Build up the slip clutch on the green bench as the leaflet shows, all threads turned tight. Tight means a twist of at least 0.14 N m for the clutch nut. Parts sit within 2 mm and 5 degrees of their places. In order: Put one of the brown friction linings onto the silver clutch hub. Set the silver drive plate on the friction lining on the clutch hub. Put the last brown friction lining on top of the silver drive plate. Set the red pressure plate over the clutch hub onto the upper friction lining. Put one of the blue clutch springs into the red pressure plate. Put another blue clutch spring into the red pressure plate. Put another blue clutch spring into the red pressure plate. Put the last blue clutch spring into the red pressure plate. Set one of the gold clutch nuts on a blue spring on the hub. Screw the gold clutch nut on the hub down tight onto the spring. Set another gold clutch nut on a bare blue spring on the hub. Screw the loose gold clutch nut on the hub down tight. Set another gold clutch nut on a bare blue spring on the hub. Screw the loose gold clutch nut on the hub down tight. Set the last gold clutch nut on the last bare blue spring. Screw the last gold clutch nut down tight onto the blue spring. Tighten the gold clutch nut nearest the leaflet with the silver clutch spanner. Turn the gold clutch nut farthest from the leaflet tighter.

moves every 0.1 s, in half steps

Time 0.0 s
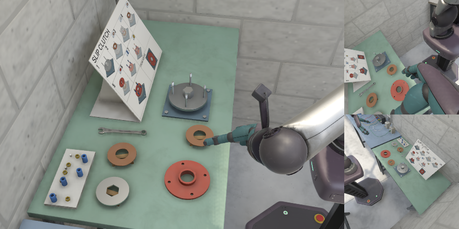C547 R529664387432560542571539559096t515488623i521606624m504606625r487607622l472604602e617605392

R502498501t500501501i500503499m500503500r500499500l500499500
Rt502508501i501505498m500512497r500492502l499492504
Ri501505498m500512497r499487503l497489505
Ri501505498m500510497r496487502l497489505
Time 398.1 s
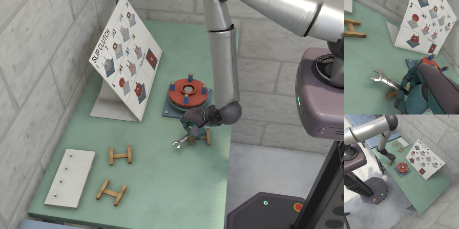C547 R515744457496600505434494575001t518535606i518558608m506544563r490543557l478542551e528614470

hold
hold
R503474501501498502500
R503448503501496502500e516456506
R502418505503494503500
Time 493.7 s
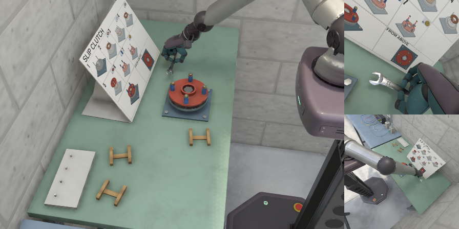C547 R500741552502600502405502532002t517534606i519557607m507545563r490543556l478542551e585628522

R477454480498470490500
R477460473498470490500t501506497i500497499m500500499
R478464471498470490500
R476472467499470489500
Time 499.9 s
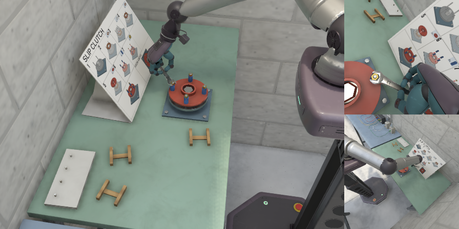C547 R491731522523597503410522462001t518535606i518558608m507545562r490543556l478542551e582635522

hold
R504498500500506500500
hold
hold
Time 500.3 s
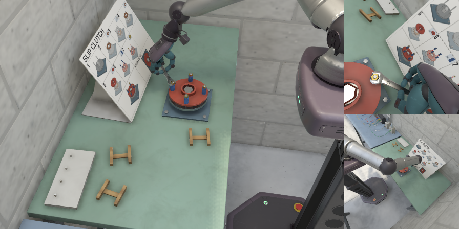C547 R492731522522597502408522468001t518535606i518558608m507545562r490543556l478542551e582633522

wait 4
R502496499
hold
hold
R505498502500504500500
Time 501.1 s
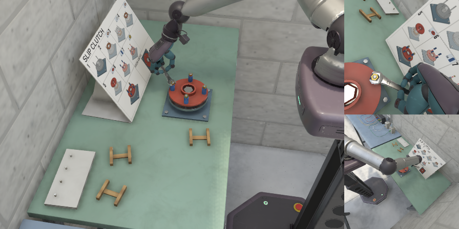C547 R492731522523597502408522468001t518535606i518558608m507545562r490543556l478542551e582633522

R508498503500510500500
R511498504501514502500
R510498502501514502500
R512498501500514500500t500505497i501496499
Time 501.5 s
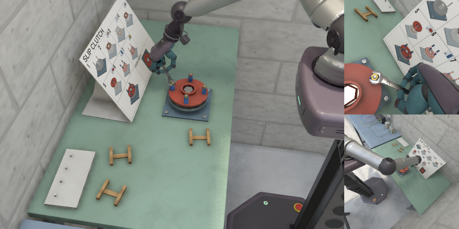C547 R493731523522598500406521474001t518535606i518558608m507545562r490543556l478542551e584632522

R510498502500514500500
R510498502500516500500e505492502
R512498501500514500500
R509498500500510500500
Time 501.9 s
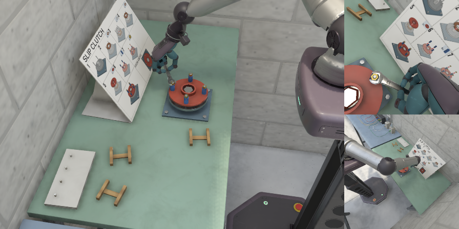C547 R495731523522597498404522482001t518535606i519558608m507545562r490543556l478542551e585630523

hold
hold
hold
R504498500500506500500
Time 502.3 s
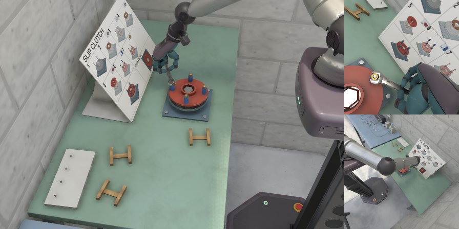C547 R495731523522597498404522484001t518535606i519558608m507545562r490543556l478542551e585629523

R509498500500510500500
R512498501500514500500
R512498501500516500500
R512498501502516499500
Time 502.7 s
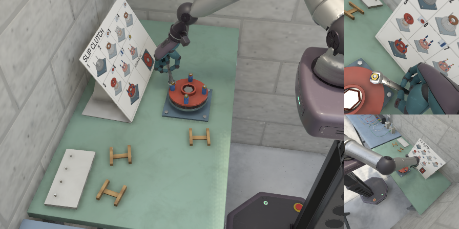C547 R496731523522597496403522492001t518535606i519559608m507545562r490543556l478542551e586627523

R511496499502514499500
R509498500500510500500
hold
hold
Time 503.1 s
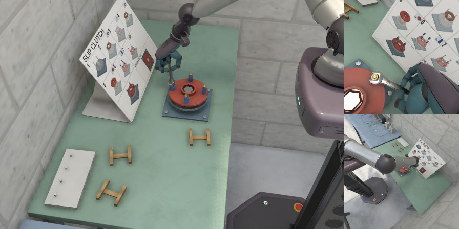C547 R497731524522597495402522497001t518535606i519559608m507545562r490543556l478542551e585624522

hold
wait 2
R506498499500506500500
R509498500500510500500
R512498501500514500500
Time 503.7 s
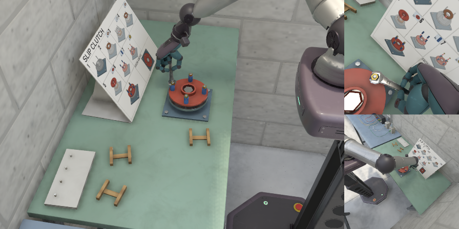C547 R498731524522597494402522501001t518535606i519559608m507545562r490543556l478542551e585623522

R512498501500514500500
R513498499502516499500
R511498499503514501500
R508496498501510502500
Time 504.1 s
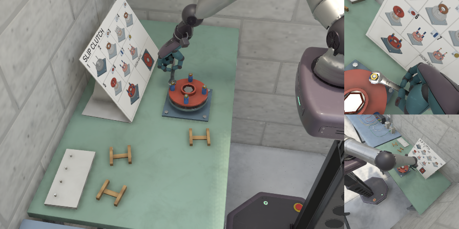C547 R500731524521597493403522510000t518539604i519557608m507545562r490543556l478542551e584619521

R505498498t500501500i501495497m500500501
R504498498500502500500
hold
hold
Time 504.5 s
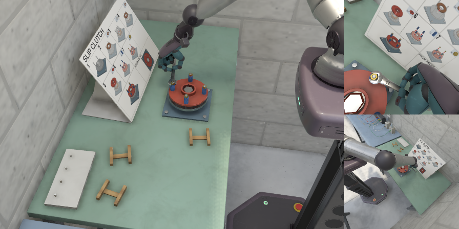C547 R500731524521597492403522511000t519540603i519557608m507545563r490543556l478542551e584618521

hold
R507498497500506500500m500500499
R510498498500512500500e497488497
R514498496500516500500
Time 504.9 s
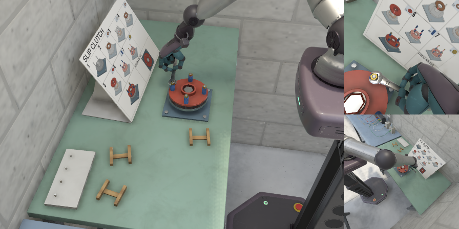C547 R500731524521597492403522514000t519540603i519557608m507545563r490543556l478542551e584617521

R514498496500516500500
R510498498500512500500
hold
hold
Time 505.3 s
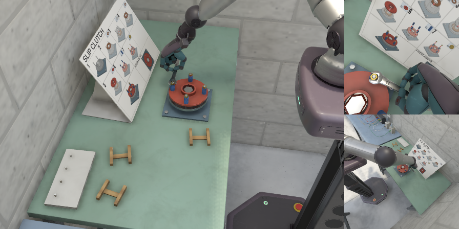C547 R502731524520597490405522521000t518540603i519557608m507545562r490543556l478542551e582614520

hold
R505498498500504500500
R507498497500508500500
R509496496501510502500
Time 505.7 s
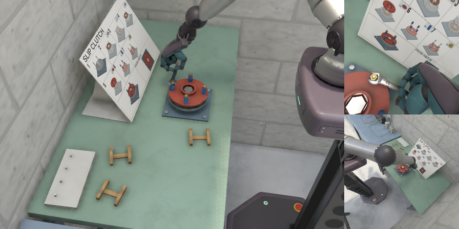C547 R502731524520597489406522524000t518540603i519557608m507545562r490543556l478542551e582613519

R509496496501510502500
R507498497
R507498497500504500500
hold
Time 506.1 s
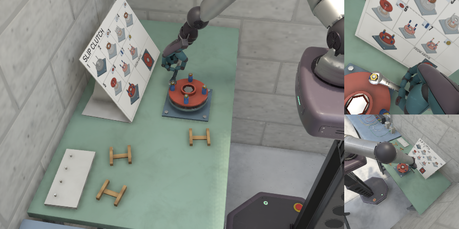C547 R503731524519597489406522528000t518540603i519557608m507545562r490543556l478542551e580610518

hold
hold
R505500498500504500500
R507500497500508500500
R507498497500508500500
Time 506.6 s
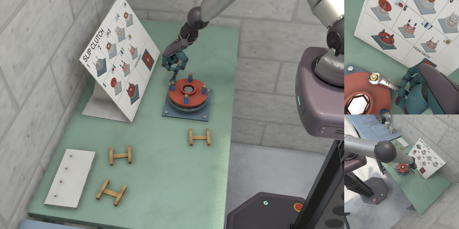C547 R503731524519597488407522529000t519540603i519557608m507545562r490543556l478542551e579609518

hold
hold
hold
R507498497500504500500
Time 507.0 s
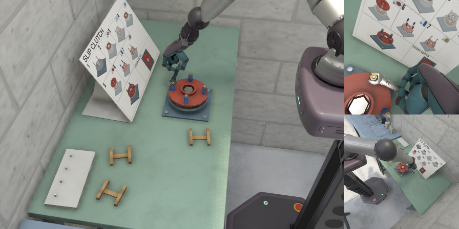C547 R503731523519597488408522532000t518540603i519557608m507545562r490543556l478542551e578608517

R509498496500508500500
hold
hold
hold
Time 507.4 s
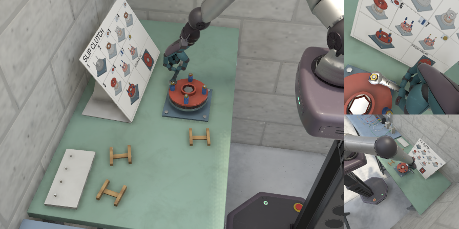C547 R504731523518597487409522535000t518540603i519557608m507545562r490543556l478542551e577606516

hold
R505498498500504500500
R507498497500506500500
hold
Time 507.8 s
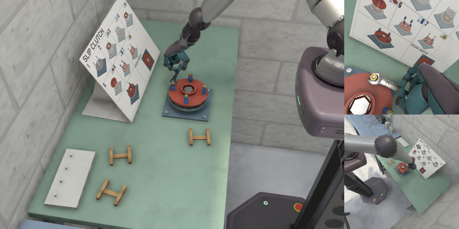C547 R504731523518597486410522537000t518540603i519557608m507545562r490543556l478542551e576605515

hold
hold
hold
R505498496501502502500
R505498498501506502500
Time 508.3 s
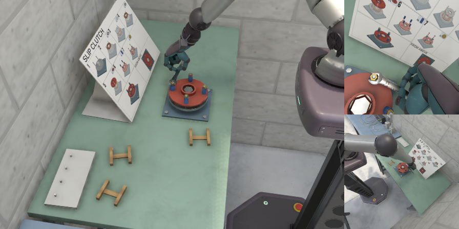C547 R505731523518597486410522538000t518540603i519557608m507545562r490543556l478542551e575604514

hold
R505500498
hold
hold
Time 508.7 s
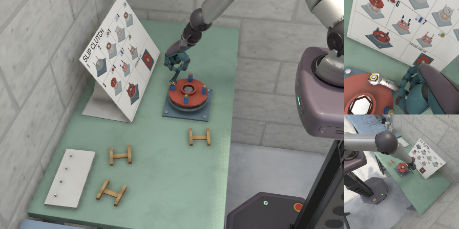C547 R505731523517598486411521540000t518540603i519557608m507545562r490543556l478542551e573603513

hold
R505498496m500500501l500500501
R506498495t499498502i500498499m500499505r500498504l501498502
Rt499497503i499500500m500497508r500497508l501499504
Rt499496503i499501500m500499508r500498506l500498504
